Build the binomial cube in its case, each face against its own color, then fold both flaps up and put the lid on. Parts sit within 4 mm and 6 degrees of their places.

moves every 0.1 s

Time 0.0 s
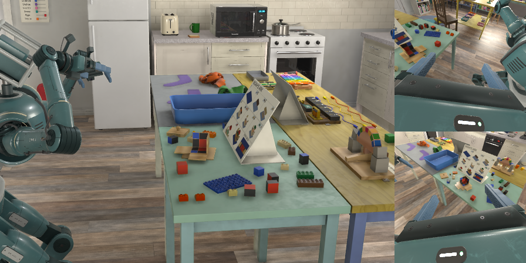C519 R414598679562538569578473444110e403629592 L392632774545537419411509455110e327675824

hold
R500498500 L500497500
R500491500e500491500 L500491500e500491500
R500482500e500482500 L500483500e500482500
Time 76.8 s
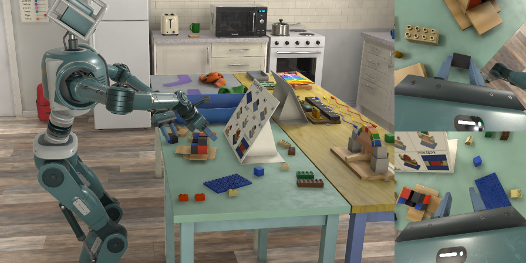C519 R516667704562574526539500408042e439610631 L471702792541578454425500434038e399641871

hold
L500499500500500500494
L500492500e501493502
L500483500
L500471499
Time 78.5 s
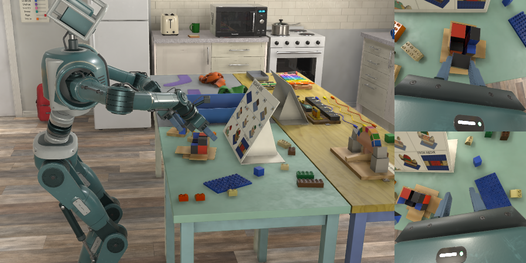C519 R516667704562574526538500408042e439610631 L484679761561579490484500401038e430645840

L505497487500491500500
L503499494
L501499498
hold
hold
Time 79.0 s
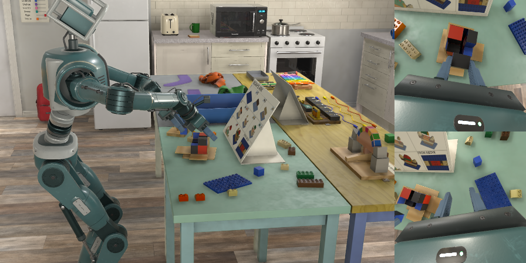C519 R516667704562574526539500408042e439610631 L485678758561579493489500401038e433646834

L506501502
L514503503
L520508504
L521513503
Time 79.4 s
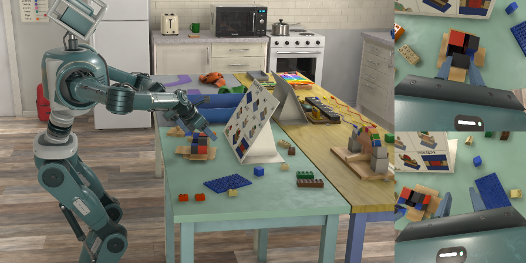C519 R516667704562574526538500408042e439610631 L491681760561579493489500401038e433645834

L519516501
L515516499
L510513499
L507509499
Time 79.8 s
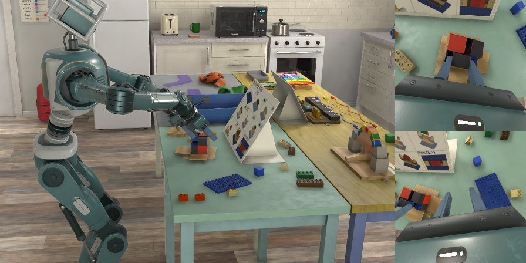C519 R516667704562574526538500408042e439610631 L497687759561579493489500401038e433647832

hold
L501501500
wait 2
R500500500500500500511 L500500500500500500510
L500500500500500500504
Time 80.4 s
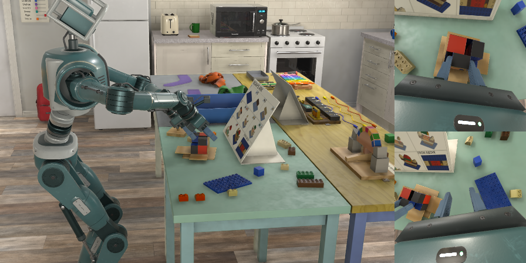C519 R516667704562574526539500408044e439610631 L498688759561579493489500401041e433647831

hold
hold
R503502499 L497497500
R507504498500499500500 L493491501
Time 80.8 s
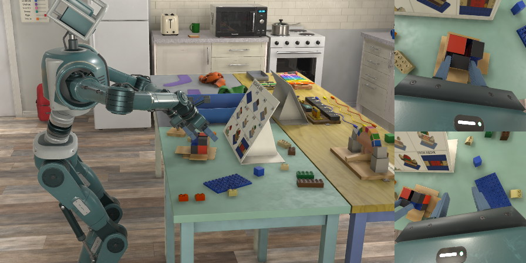C519 R517667704562574526538500408053e439610631 L497687759561579493489500401042e433647832

R515509496500498500500 L487483502
R523513494500497500500 L481475503
R531518492500497501500 L480472512499503499500e496487521
R537521490500496501500 L484473527499506498500
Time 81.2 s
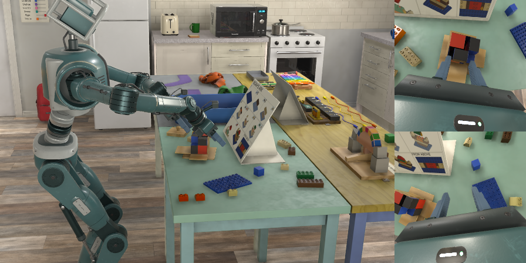C519 R526672701560575528542500409053e443611634 L490678761562578492487500401042e433644837

R541522490499496500500 L489476540498509497500
R541523490499496500500 L493480546498511496500
R539522490500496500500 L496481549498512495500
R535519490500496500500 L497481550498513495500
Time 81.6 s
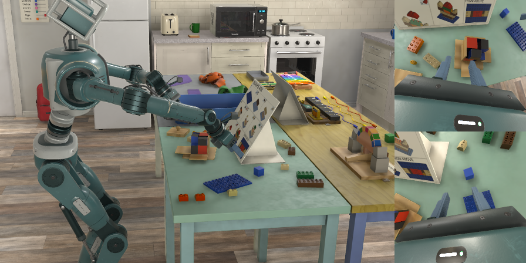C519 R542682697558575531547500412053e451614642 L487669780564574481473498404042e420639857

R528515492500497500500 L497481550497512496500
R520511495500498500500 L497482551497512496500e451479539
R512507497 L497482551498512495500
L497482550498512495500
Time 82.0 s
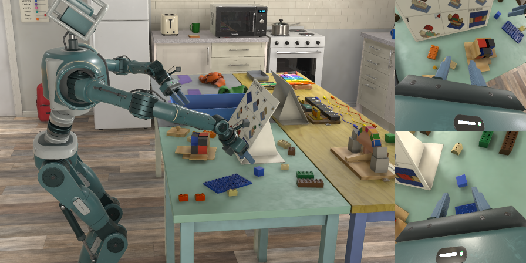C519 R551686694557575533550500414053e456619648 L486661801564569467456497410042e400631874

R501500499500500500500 L497482550498512495500
L497482551498512495500
L496482551498512496500
L496482551498513496500
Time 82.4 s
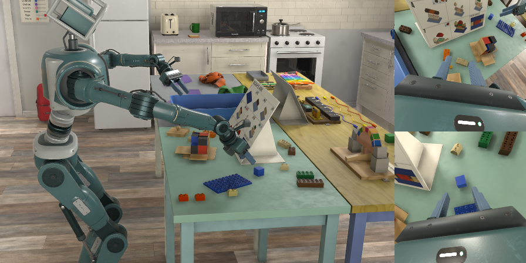C519 R551686694557575533550500414053e456619648 L485654822562564454441498419042e384625881

L496483547498513495500
L496484543498511495500
L497487535498509496500
L498490525499507497500
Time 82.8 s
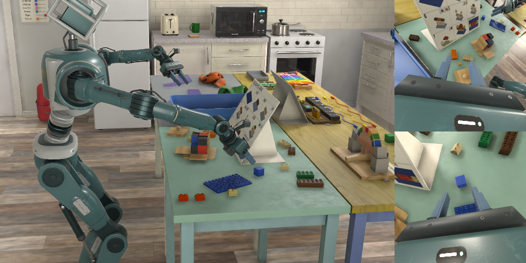C519 R551686694557575533550500414053e456619648 L483647840557558442429499429042e378624882

L499495514
L499498505500502500500
hold
hold
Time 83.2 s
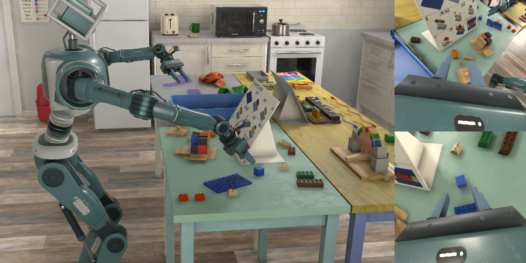C519 R551686694557575533550500414053e456619648 L483646844555557439426500432042e378624882

hold
hold
R504504502500498500494
R509509503500497500500
R515517506500497500500
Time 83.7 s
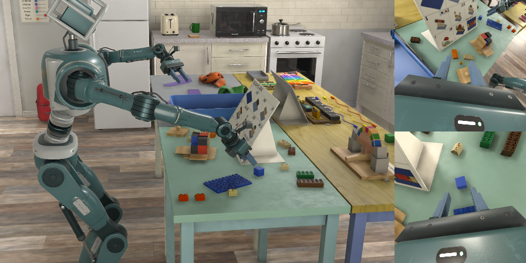C519 R554689694556576535553500415047e457621650 L483646844555557440426500432042e378624882

R519521508500497500500
R519523510
R516520509
R511515507
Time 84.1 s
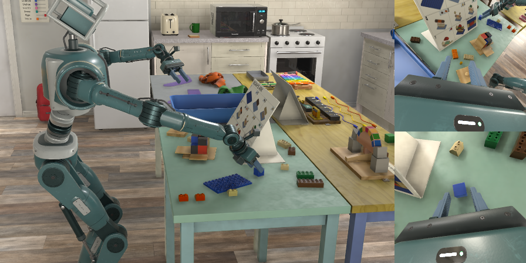C519 R561698698555576536555500416047e462630661 L483646844555557440426500432042e378624882

R508511505
R504506503
R502502501
hold
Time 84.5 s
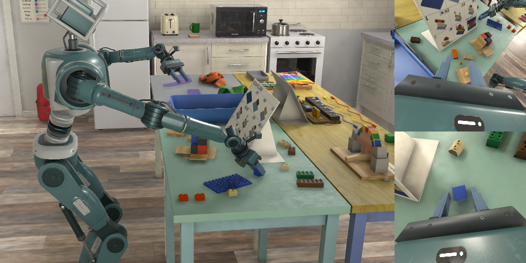C519 R563700699555576536555500416047e463633666 L483646844555557440426500432042e378624882

hold
R500500500500500500477
hold
hold
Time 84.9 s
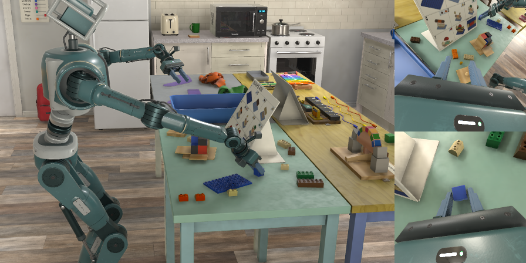C519 R563700699555576536555500416031e463633666 L483646844555557440426500432042e378624882

hold
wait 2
R500499500500500500494
R500493500
R500484500
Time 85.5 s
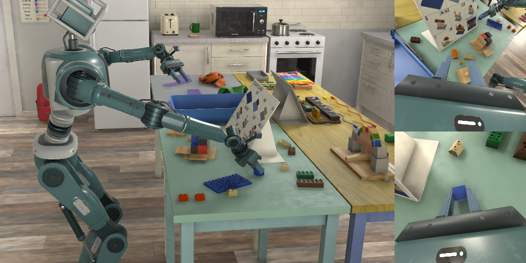C519 R563699699555576536555500416028e463633665 L483646844555557440426500432042e378624882

R500471500
R500461500
R500456499
R500454500
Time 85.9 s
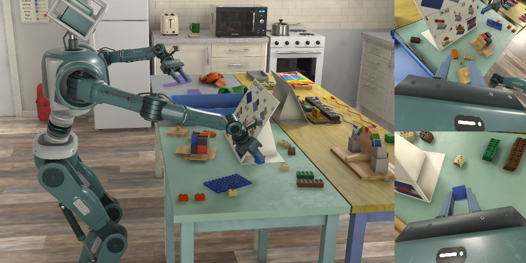C519 R563684699555575536554500416028e463624660 L483646844555557440426500432042e378624882

R500453500e497470491
R497455502e497472491
R485461509499503500500
R472472516499507500500
